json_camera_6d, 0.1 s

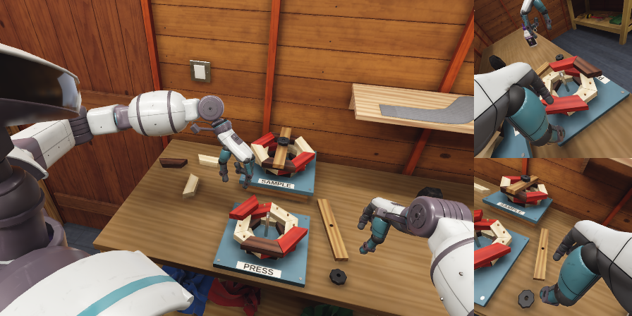R 341 209 829, -26 74 62, 23 -57 78, 39, tips 22 17 153, 21 99 154, 8 54 93. L -5 75 1029, -8 88 46, -90 -26 34, 32, tips 21 -22 153, 22 -94 155, 8 -54 92. Base. Camera 839, 1 -80 -60
{"right": {"position": [0.341, 0.209, 0.829], "rotation": [-0.936, -0.350, 0.021, 0.232, -0.575, 0.785], "gripper": 0.039, "thumb": [0.022, 0.017, 0.153], "index": [0.021, 0.099, 0.154], "middle": [0.008, 0.054, 0.093]}, "left": {"position": [-0.005, 0.075, 1.029], "rotation": [-0.423, 0.389, -0.818, -0.902, -0.265, 0.341], "gripper": 0.032, "thumb": [0.021, -0.022, 0.153], "index": [0.022, -0.094, 0.155], "middle": [0.008, -0.054, 0.092]}, "base": [0.000, 0.000, 0.000]}

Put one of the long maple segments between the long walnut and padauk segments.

{"right": {"position": [0.341, 0.210, 0.830], "rotation": [-0.936, -0.351, 0.021, 0.232, -0.573, 0.786], "gripper": 0.039, "thumb": [0.022, 0.016, 0.153], "index": [0.022, 0.100, 0.154], "middle": [0.009, 0.054, 0.092]}, "left": {"position": [-0.046, 0.054, 1.059], "rotation": [-0.354, 0.363, -0.862, -0.930, -0.234, 0.284], "gripper": 0.032, "thumb": [0.021, -0.022, 0.153], "index": [0.022, -0.094, 0.155], "middle": [0.008, -0.055, 0.092]}, "base": [0.000, 0.000, 0.000]}
